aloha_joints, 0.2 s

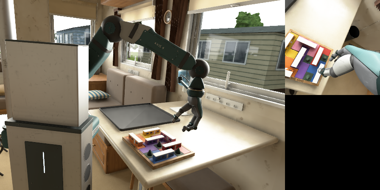R joints 94 26 91 64 -24, 23 -478 149, -21 56 -80, 27 -75 -60, 33, tips 37 18 124, 24 75 126, 5 57 114. Torso joints 474. Base. Camera -710 -370 449, 97 8 -25, 10 -99 7
[1.647, 0.447, 1.582, 1.109, -0.426, 0.34, 0.037, 0.018, 0.124, 0.024, 0.075, 0.126, 0.005, 0.057, 0.114, 0.474, 0.000, 0.000, 0.000]

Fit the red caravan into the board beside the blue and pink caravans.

[1.647, 0.403, 1.595, 1.139, -0.426, 1.00, 0.018, -0.012, 0.123, 0.021, 0.105, 0.125, 0.004, 0.105, 0.125, 0.474, 0.000, 0.000, 0.001]
